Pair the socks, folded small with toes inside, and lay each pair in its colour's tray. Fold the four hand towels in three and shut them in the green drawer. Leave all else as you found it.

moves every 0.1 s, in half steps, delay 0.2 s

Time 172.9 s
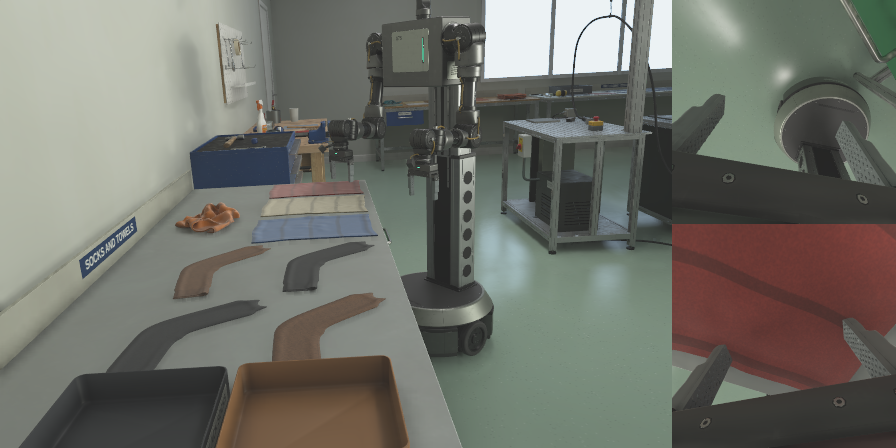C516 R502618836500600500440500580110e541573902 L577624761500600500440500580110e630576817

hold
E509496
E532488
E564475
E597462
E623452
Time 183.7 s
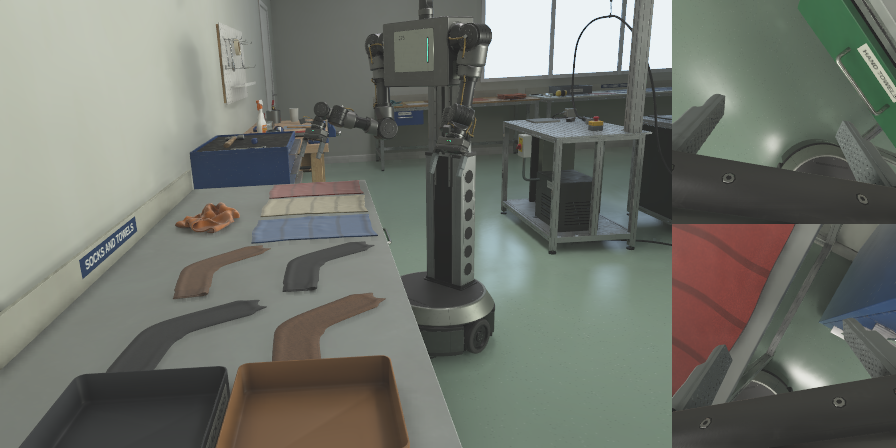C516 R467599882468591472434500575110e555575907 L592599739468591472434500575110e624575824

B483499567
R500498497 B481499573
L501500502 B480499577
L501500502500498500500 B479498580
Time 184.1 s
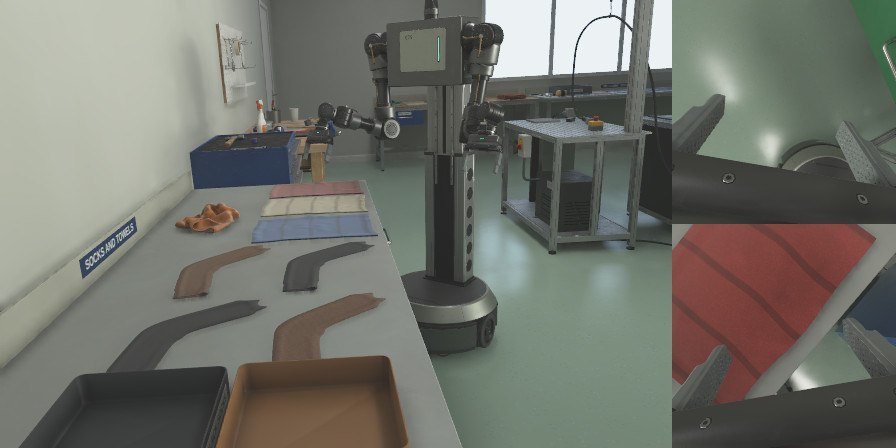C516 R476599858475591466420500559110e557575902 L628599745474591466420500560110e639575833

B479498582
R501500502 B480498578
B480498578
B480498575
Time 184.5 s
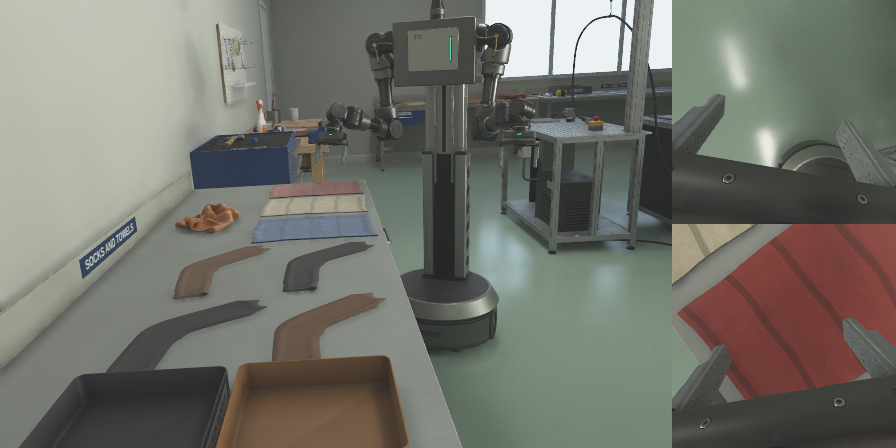C516 R492599833484591461408500538110e559575896 L668599760484591461407500538110e656575849

B481499571
B483499564
B485499560
R498500500 L498500498 B486499553
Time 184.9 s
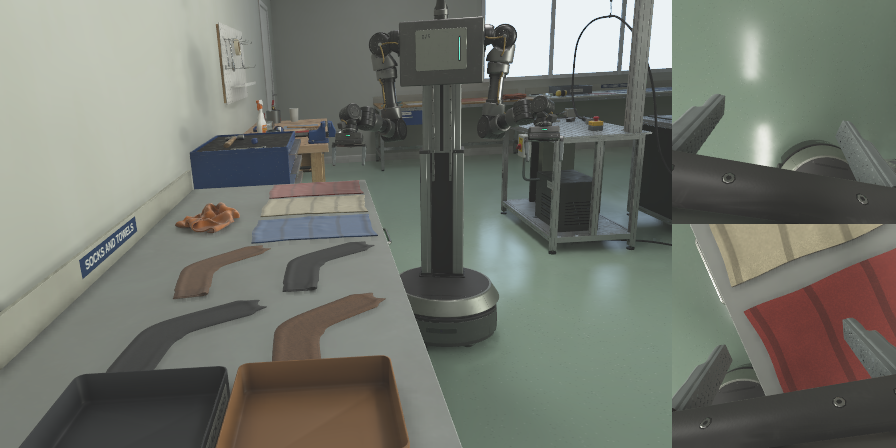C516 R512599815493591458401500517110e564575891 L699599782493591458401500517110e669575867

B489499544
B491499534
R498500500 B494499525
R498502500 L498500498 B496500515
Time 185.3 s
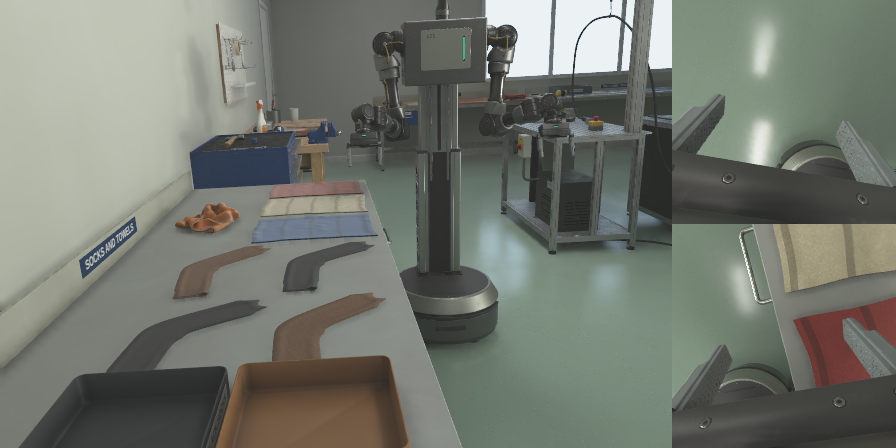C516 R527599805499591458400500502110e567575888 L717599801499590457400500501110e675575881

R498502500 L496500496500502500500
B503500501
R498500500 B507500500
B511500500
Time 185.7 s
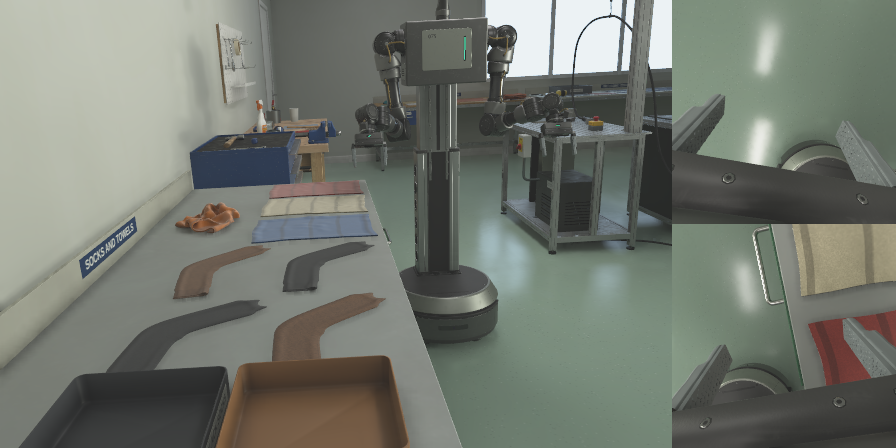C516 R531599803501591458400500498110e569575887 L720599806500590457400500499110e676575885

B514500500
B518500501
B522500501
L500500500 B526500501
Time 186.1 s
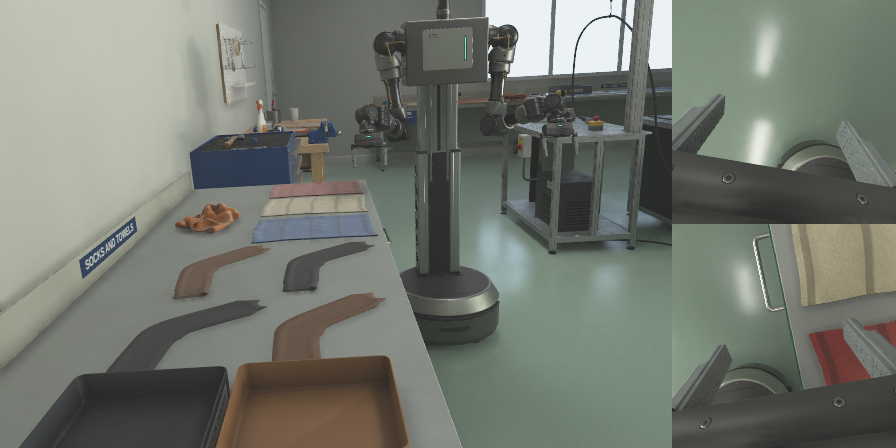C516 R530599798501591458400500499110e569575883 L720599800500590457400500499110e676575881

B530500501
B534500502
B537500501
B541500501
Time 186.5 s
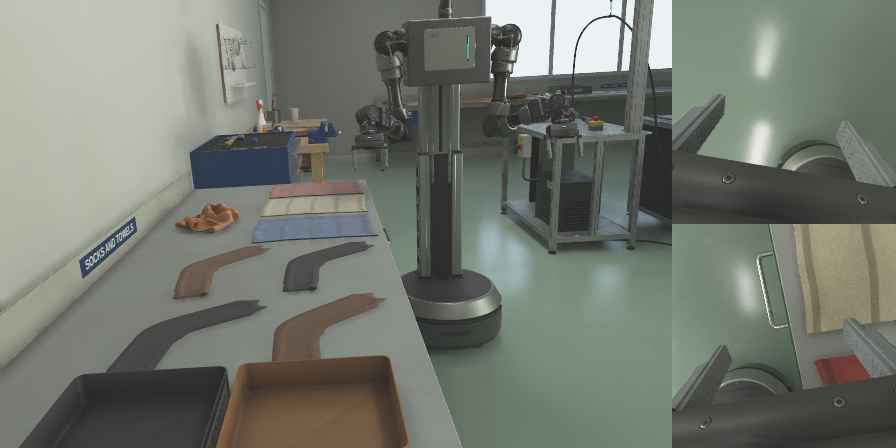C516 R530599788501591458400500499110e569575871 L720599791500590457400500499110e676575870

B544500500
B547500500
B550500500
B553500500
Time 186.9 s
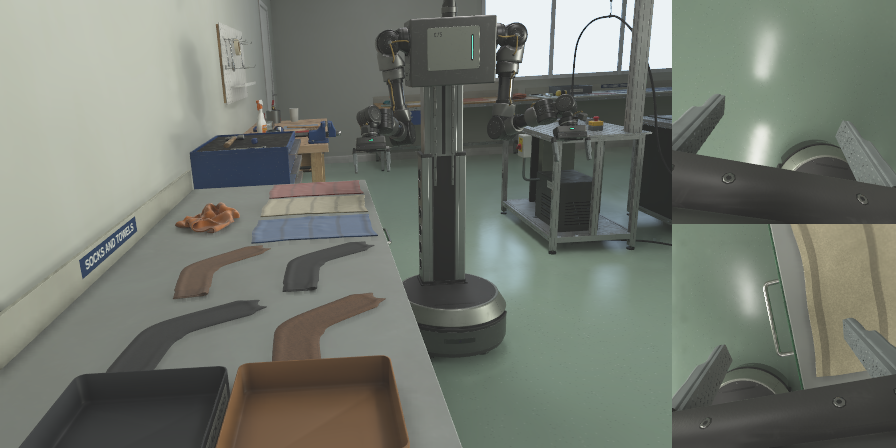C516 R531599768501591458400500498110e569575854 L721599771500590457400500499110e676575852

B557500500
B559500500
B561500500
B564500500
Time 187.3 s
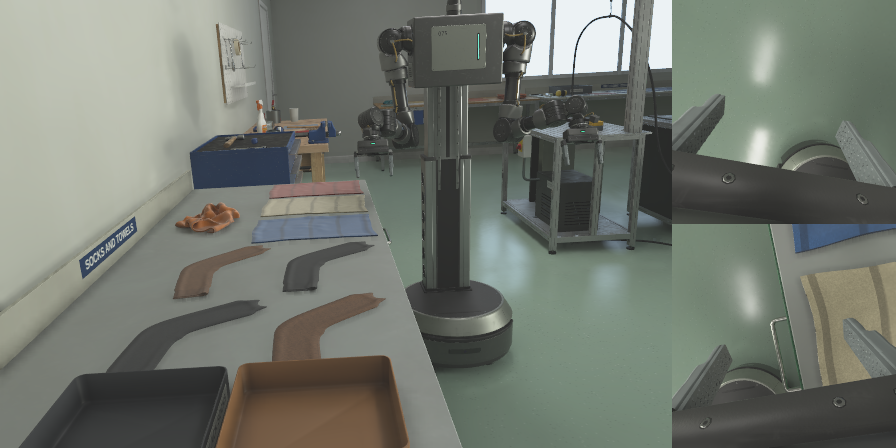C516 R531599744501591458400500498110e570575831 L721599747500590457400500499110e677575829

B566500500
B567500500
B569500499
B571500499
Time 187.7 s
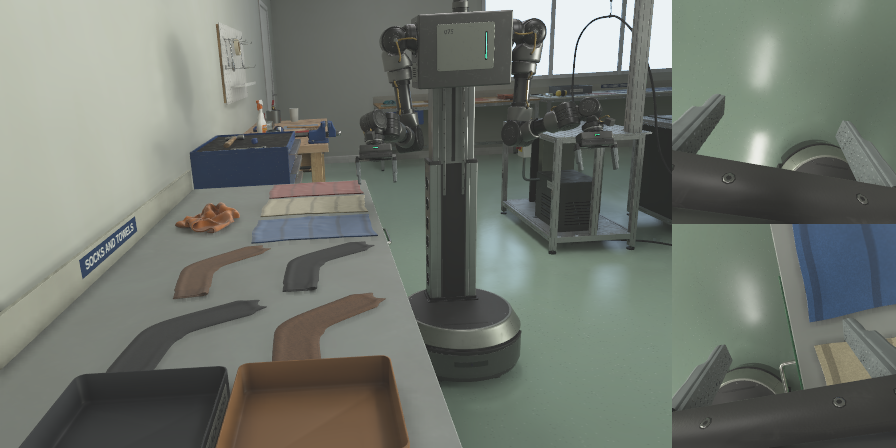C516 R531599716501591458400500498110e570575803 L721599719500590457400500499110e677575802

B573500500
B574500500
B575500500
B575500500
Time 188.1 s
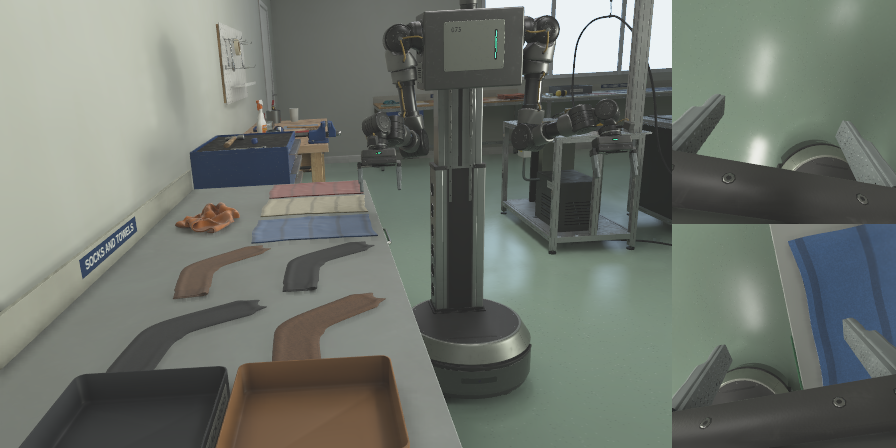C516 R532599689501591458400500499110e570575773 L722599692500590457400500499110e677575771

B576500500
B576500500
B577500500
B577500499
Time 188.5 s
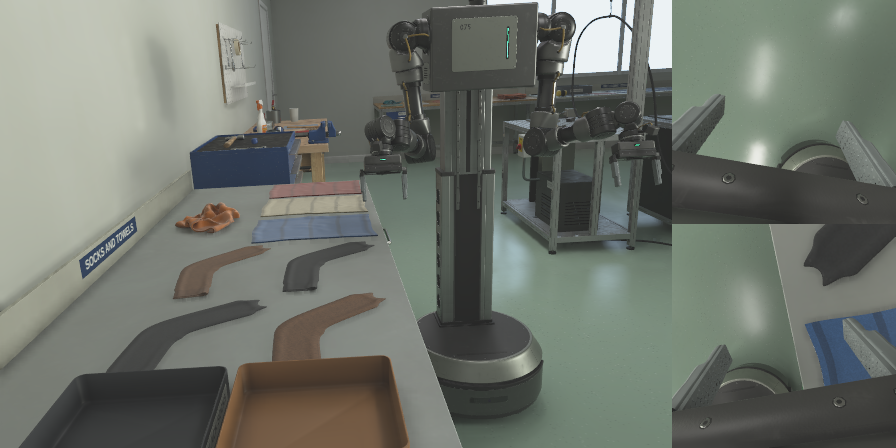C516 R532599652501591458400500499110e571575740 L722599655500591458400500499110e678575738

B575500499
B575500500
B574500500
B573500500
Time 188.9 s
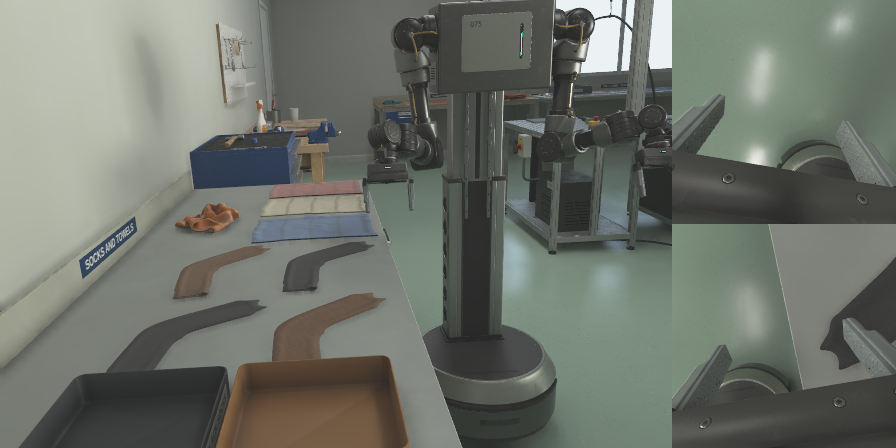C516 R532599619501591458400500499110e571575707 L722599621500591458400500499110e678575705

B573500500
B571500500
B569500500
B567500500
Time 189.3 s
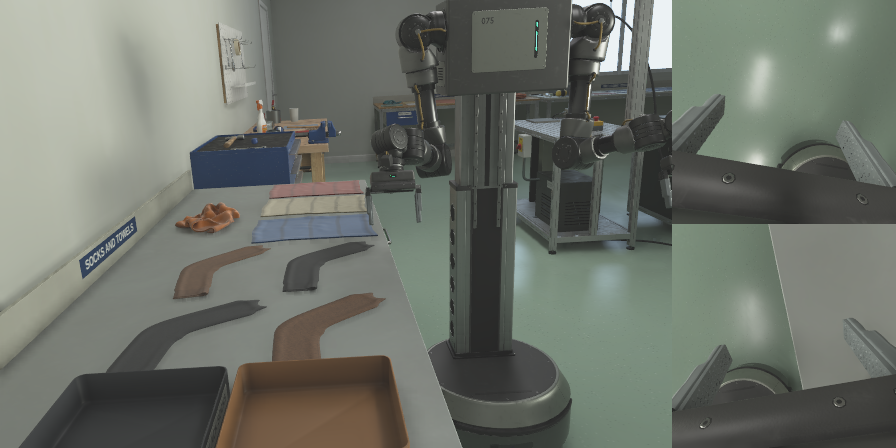C516 R533599587500591458400500499110e571575675 L723599589500591457400500499110e679575673

B567500499
B564500499
B561500500
B559500500
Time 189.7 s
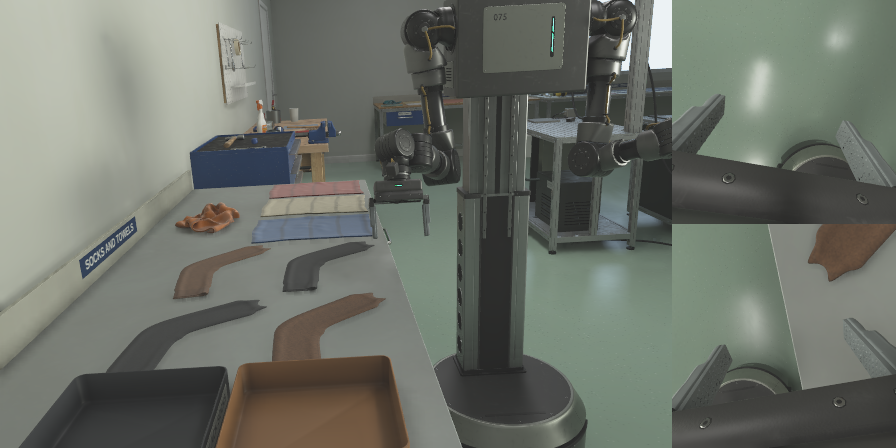C516 R533599562500591458400500499110e572575645 L723599564500590457400500499110e679575643

B556500500
B553500500
B550500500
B547500500
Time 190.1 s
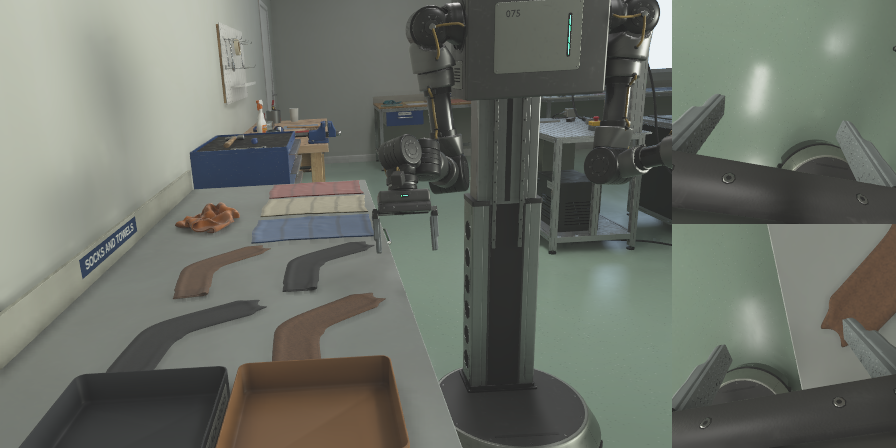C516 R533599533500591458400500499110e572575619 L723599535500591458400500499110e679575617

B544500500
B541500500
B537500500
B533500500
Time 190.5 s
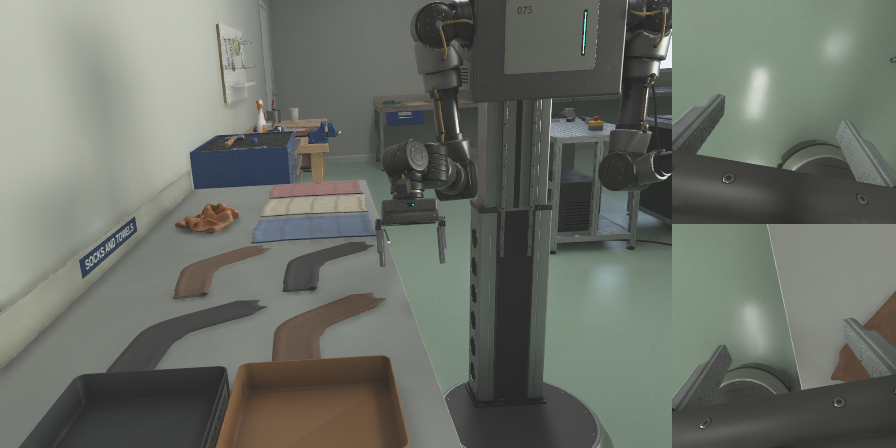C516 R533599513500591458400500499110e572575599 L723599515500591458400500499110e679575596

B530500500
B527500500
B522500500
B518500500
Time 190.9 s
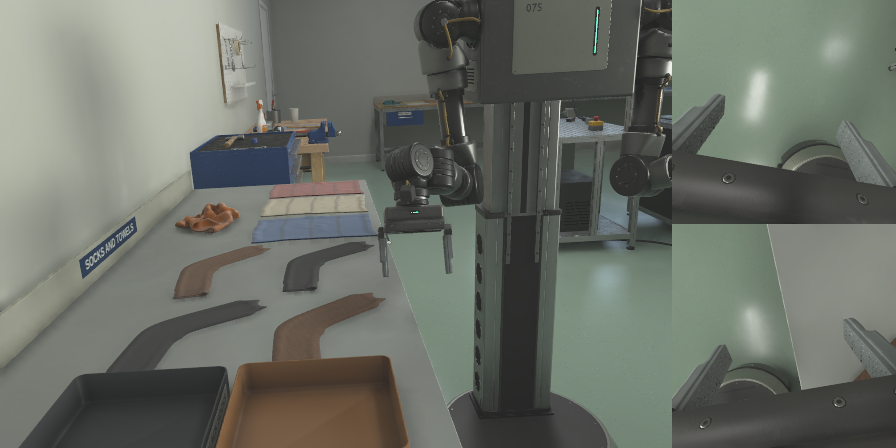C516 R533599499500591458400500499110e572575584 L723599500500591458400500499110e679575582

B514500499
B511500499
B507500500
B503500499
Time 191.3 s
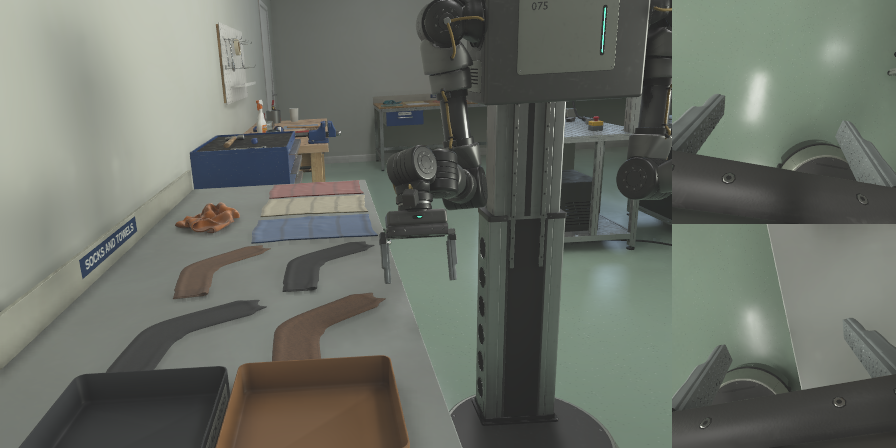C516 R533599492500591458400500499110e572575575 L723599493500591458400500499110e679575573

B501500496
B502500490
B505499483
B507499476
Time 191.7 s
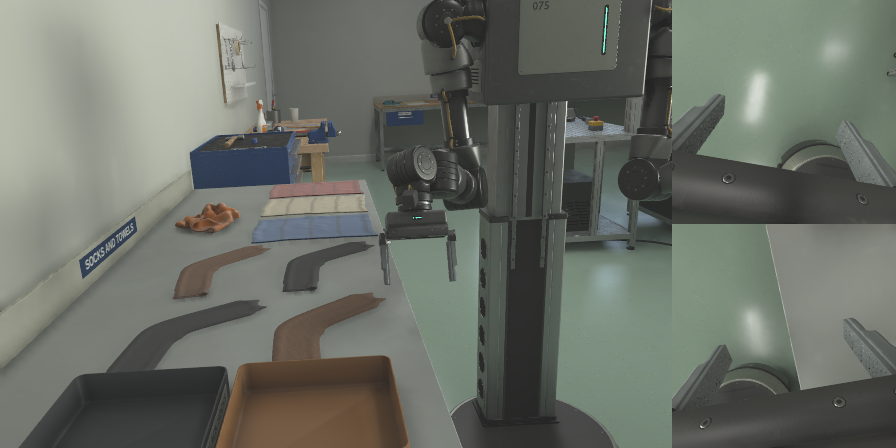C516 R533599490500591458400500499110e572575574 L723599491500591457400500500110e679575571

B509499470
L498500496 B512499464
R498500502 B514499459
B515499453
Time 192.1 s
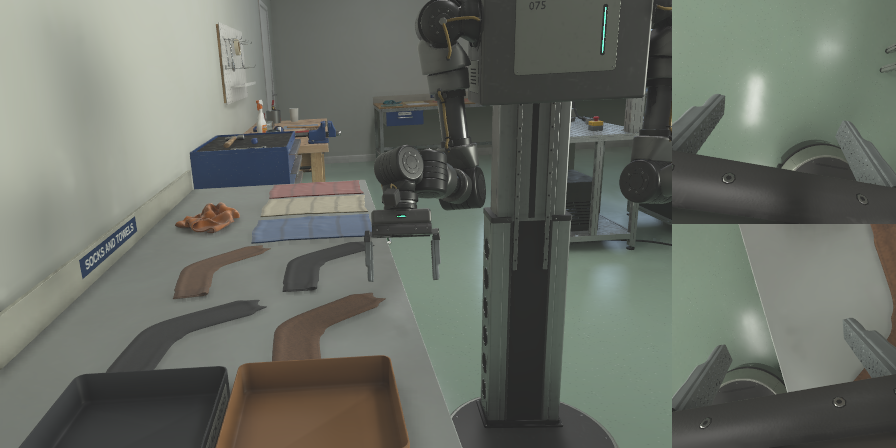C516 R524599495497591458400500507110e571575574 L714599480496590458400500508110e677575564

B516499447
B518499442
L498500500 B520498437
R498500500 B521498432
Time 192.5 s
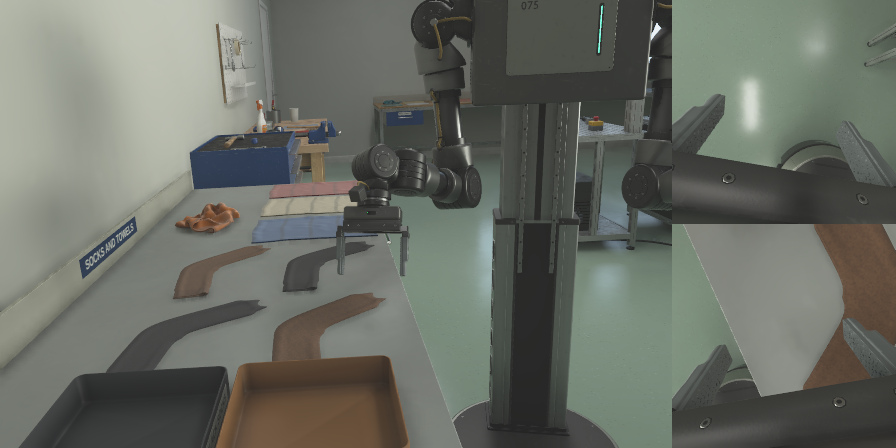C516 R511599503491591459402500520110e567575576 L697599464491590458402500521110e672575551

R498500501500502500500 B523498429
B524498427
B524498424
B525498420
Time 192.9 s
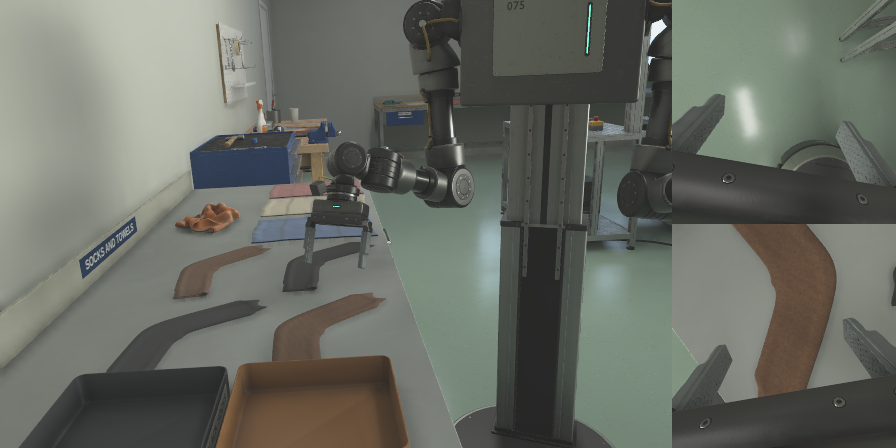C516 R491599522482591462410500543110e563575579 L663599440481591462410500543110e660575533

B526498418
L497500499 B526497416
L497500500 B526497417
B526497417
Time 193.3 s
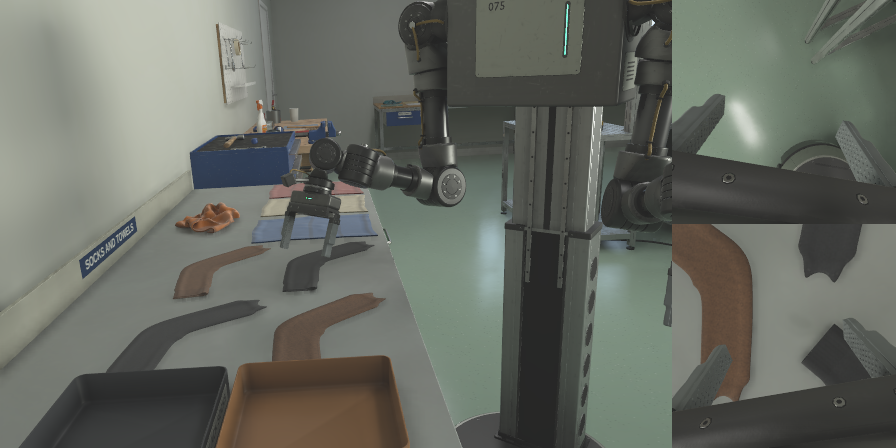C516 R475599546473591468423500564110e559575584 L622599425473591467423500564110e642575516

B526497419
B526497418
B525497421
B524497422
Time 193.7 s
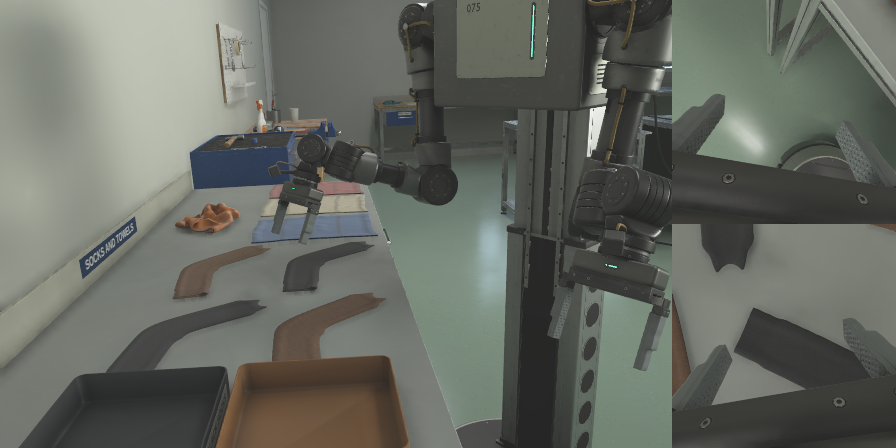C516 R465599575465591476442500581110e556575590 L576599420465591476442500581110e619575503

B523497425
B522498430
B522498433
B520498436
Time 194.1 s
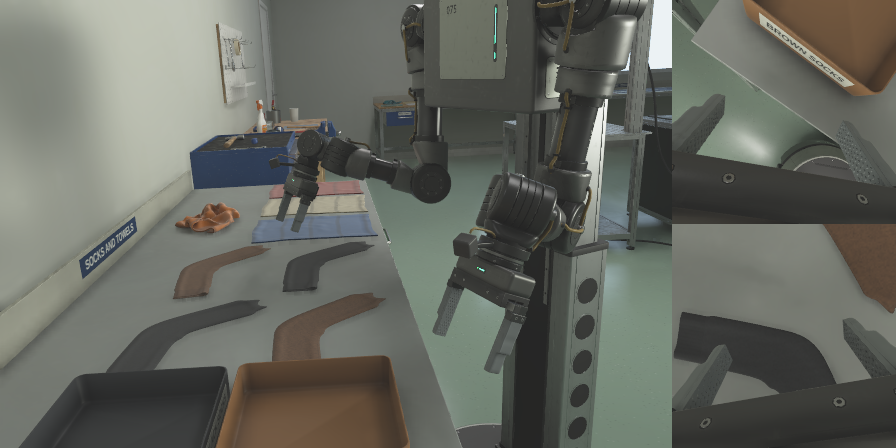C516 R463599599461591483461500592110e555575596 L538599425461591483460500592110e595575496

B518498442
B517498446
B516498450
L502498498 B514498457
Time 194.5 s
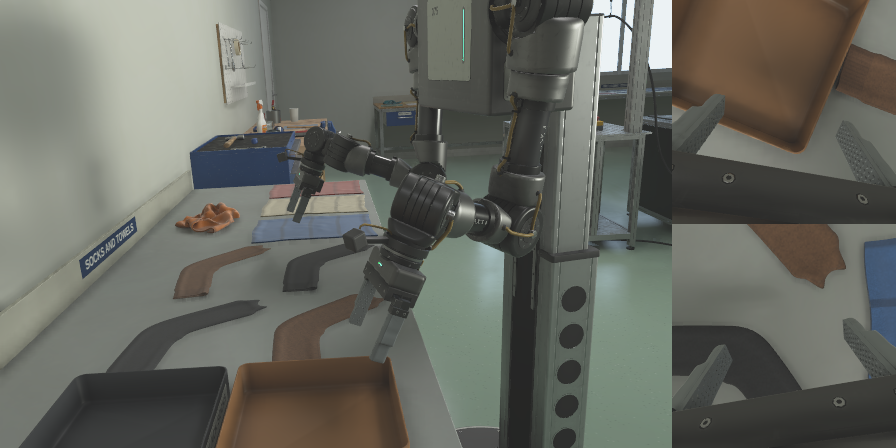C516 R466599625458591492482500598110e555575601 L501599439458591492481500598110e574575496

R500500498 L502500498 B512499463
B510499469
B507499474
B505499480
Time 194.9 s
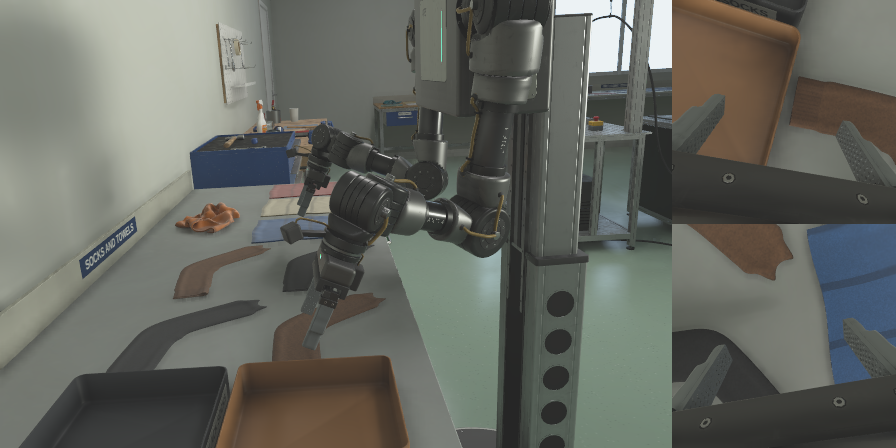C516 R469599639458591497493500600110e555575605 L482599449458591497493500600110e559575497

B504499485
R498500498500498500500 L502498498 B502499492
R498500498 L502500498
hold
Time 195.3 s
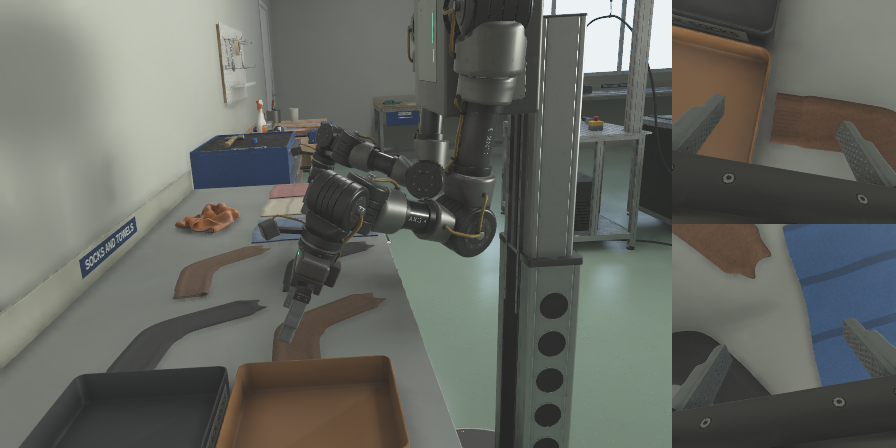C516 R472599645458591500500500600110e556575606 L473599455458591500499500600110e553575499

hold
hold
hold
hold
